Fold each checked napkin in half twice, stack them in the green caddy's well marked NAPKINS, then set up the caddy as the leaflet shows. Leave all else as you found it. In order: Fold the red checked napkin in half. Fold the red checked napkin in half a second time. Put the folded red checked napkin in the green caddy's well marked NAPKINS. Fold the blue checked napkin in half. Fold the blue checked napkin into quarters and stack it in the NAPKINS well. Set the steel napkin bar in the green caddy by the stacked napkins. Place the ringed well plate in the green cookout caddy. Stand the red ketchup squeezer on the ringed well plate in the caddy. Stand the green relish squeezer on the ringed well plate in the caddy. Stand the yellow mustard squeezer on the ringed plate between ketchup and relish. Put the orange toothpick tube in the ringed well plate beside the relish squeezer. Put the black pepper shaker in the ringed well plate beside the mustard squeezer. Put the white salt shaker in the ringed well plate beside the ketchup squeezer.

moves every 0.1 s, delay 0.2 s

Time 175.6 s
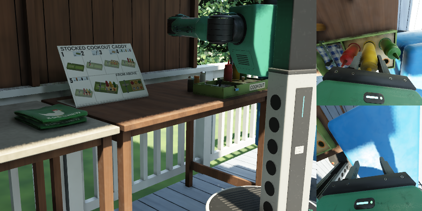C512 R709532774500600500585500553063e775504716 L612552759500600500592500540048e524498728

L499508499
L499505499
hold
hold
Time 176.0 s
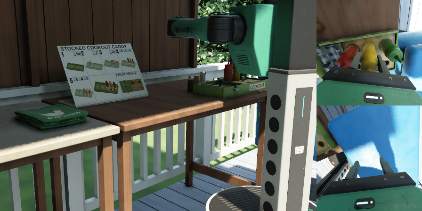C512 R709532774500600500585500553063e775504716 L612555759500600500592500540048e524500728

L500503498
L500508498
L500514498
L500515498
L499513498
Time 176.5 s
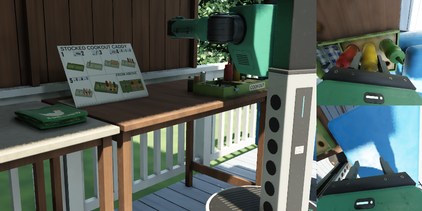C512 R709532774500600500585500553063e775504716 L613558759500600500592500540048e524502728

L499509498
L499504498
hold
L500500499
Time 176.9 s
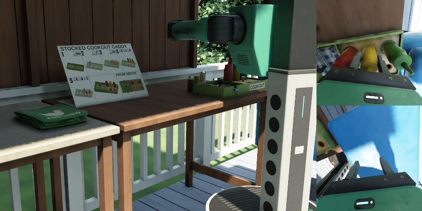C512 R709532774500600500585500553063e775504716 L613563759500600500592500540048e524504728

hold
L499499499
hold
hold
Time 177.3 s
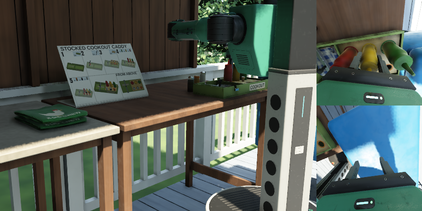C512 R709532774500600500585500553063e775504716 L613563759500600500592500540048e524504728

hold
L500499498500500500516
hold
hold
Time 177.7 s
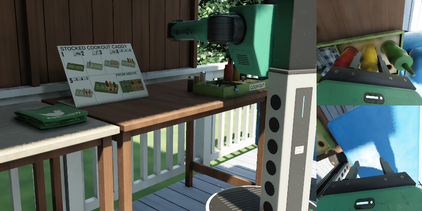C512 R709532774500600500585500553063e775504716 L612563759500600500592500540060e524504728

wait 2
L499494499501500500500
L500486499501501500500
L500471499501502500500
L500456499500503500500
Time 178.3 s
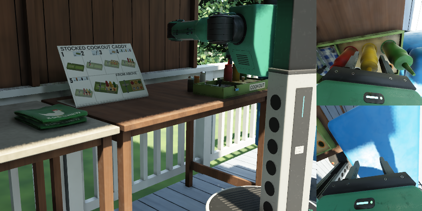C512 R709532774500600500585500553063e775504716 L613562758500600500592499540064e524503728

L498444499500505500500
L495438498500506500497
L487443495500506500500
L476453492500507500497
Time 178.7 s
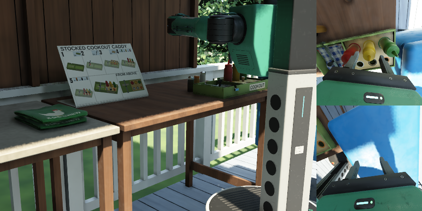C512 R709532774500600500585500553063e775504716 L612543758500600501594499535064e523491727

L462474489500507501500
L450495487499507501497
L444514485499506500500
L443525485500506500497
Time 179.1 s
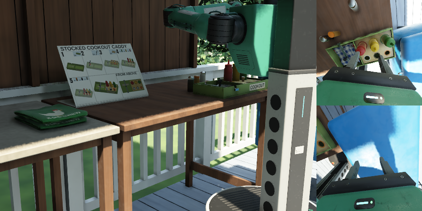C512 R709532774500600500585500553063e775504716 L601528755500600501597500526056e512487720

L445531485500505500500
L446531485500505500500
L446532484499505500500e461518459
L447533485500505501497e466518459
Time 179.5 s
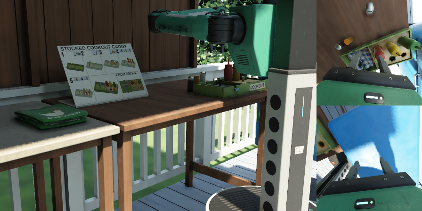C512 R709532774500600500585500553063e775504716 L577538750500600501598500518054e492496705

Re499500502 L456538488500505501500e474521464
L469542491500505500500e483522474
L483536495500504500500
L493524497
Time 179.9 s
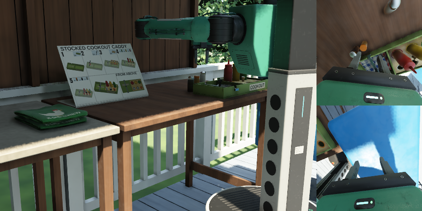C512 R709532774500600500585500553063e775504716 L558553745500600500599500510051e480504690

L499512499
L500504499
L500500499500500500500
hold
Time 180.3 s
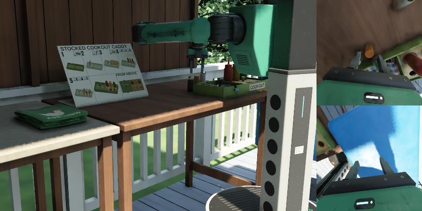C512 R709532774500600500585500553063e775504716 L555562745500600500600500507051e480508689

hold
L499505499
L499513499
L499521499499501500500
L499526498
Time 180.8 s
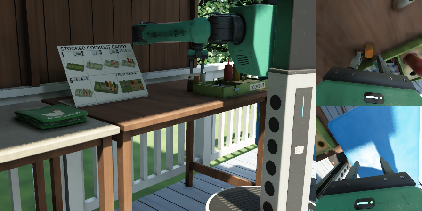C512 R709532774500600500585500553063e775504716 L555564745500600500600500507051e480509688

L500524498500500500500
L500519498
L500510499
hold
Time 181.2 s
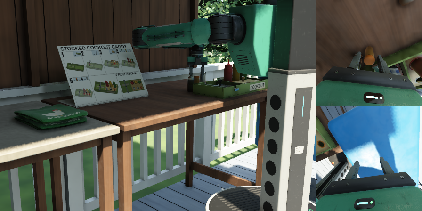C512 R709532774500600500585500553063e775504716 L555574745500600499600500507051e480514688

hold
L499499499500500500495
hold
hold
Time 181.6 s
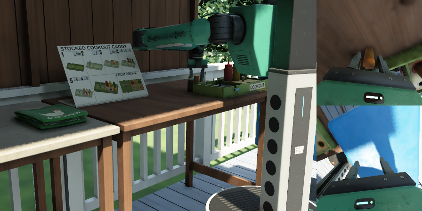C512 R709532774500600500585500553063e775504716 L555576745500600500600500507051e480514688

L500499499500500500495
hold
L499499499500500500495
hold
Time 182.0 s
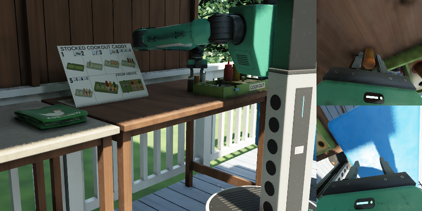C512 R709532774500600500585500553063e775504716 L555576745500600499600500507041e480514689

L499499499501500500495
hold
L500500499500500500495
hold
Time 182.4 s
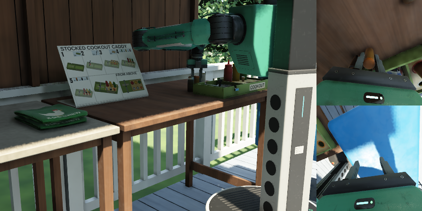C512 R709532774500600500585500553063e775504716 L554576745500600500600500507031e480514688

L500500499500500500495
hold
L500500499500500500504
hold
hold
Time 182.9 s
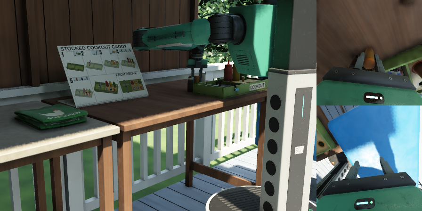C512 R709532774500600500585500553063e775504716 L555576745499600500600501507030e480514689

L500492498
L500482498501499499500
L501465498501498499500
L504451495500496500500
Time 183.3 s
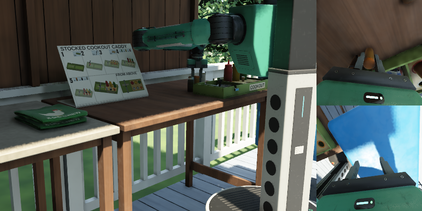C512 R709532774500600500585500553063e775504716 L555574745500600499600500507030e480513688

L514444488500495500500
L524445481500495500500e507472513
L536457472500495500500e512474518
L545470465500495500500
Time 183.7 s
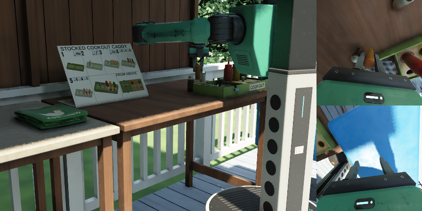C512 R709532774500600500585500553063e775504716 L559554742500600500599500513030e481503691

L551485461500495500500
L553494461499496500500
L557500466499496499500
L561502474500495499500
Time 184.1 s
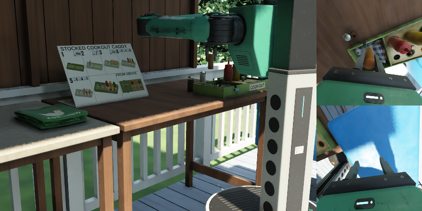C512 R709532774500600500585500553063e775505716 L577544727499600501598500520030e490497703

L563503490500495499500
L563504505500495499500e561496543
L559504521500495499500e557497535
L554505533501495499500
